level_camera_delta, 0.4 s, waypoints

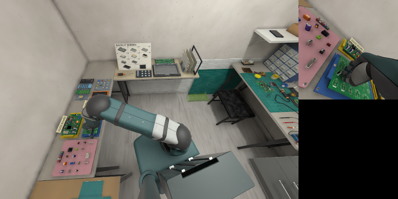R -483 843 247, -2 100 7, -98 -3 18, 0, tips 15 39 124, 24 53 126, 6 55 125. Base. Camera 1684, 0 84 54, 100 0 0

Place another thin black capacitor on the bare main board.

R501500503500500500499t500505499i499497499m501497499 B500500500
